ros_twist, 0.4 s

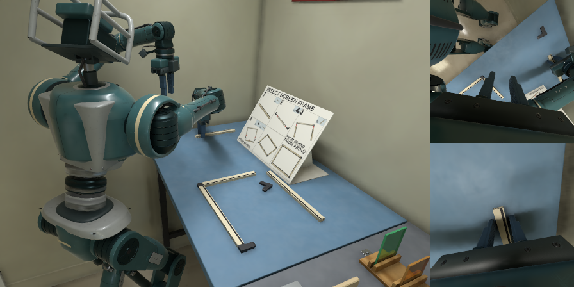R 592 -53 862, 0 -1 -100, 65 76 0, 31. L 297 -75 1158, -1 -1 -100, 100 -1 -1, 31. Base. Camera -534 -685 1436, 81 40 -44, 45 -89 1

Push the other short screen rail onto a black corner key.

right_twist: {linear: {x: 0.001, y: 0.000, z: 0.001}, angular: {x: 0.00, y: 0.00, z: 0.00}}
right_gripper: {position: 0.000}
left_twist: {linear: {x: 0.000, y: 0.000, z: 0.000}, angular: {x: 0.00, y: 0.00, z: 0.00}}
left_gripper: {position: 0.031}
cmd_vel: {linear: {x: 0.000, y: 0.000}, angular: {z: 0.000}}
